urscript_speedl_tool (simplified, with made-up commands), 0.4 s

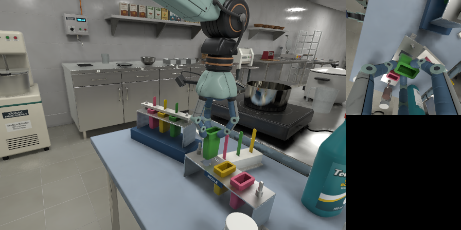R 103 208 442, 0 100 -1, 83 0 56, 33, tips 0 -24 146, 23 13 146, -20 12 146. Base. Camera 380, 1 36 93, 100 -4 0

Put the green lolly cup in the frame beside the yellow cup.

speedl(in_tool([-0.001, 0.001, 0.033, -0.01, 0.03, 0.07]), a=5)
rq_move(222)
set_thumb([0.000, 0.000, 0.000])
set_index([0.000, 0.000, 0.000])
set_middle([0.000, 0.000, 0.000])
set_base([0.000, 0.000, 0.000])
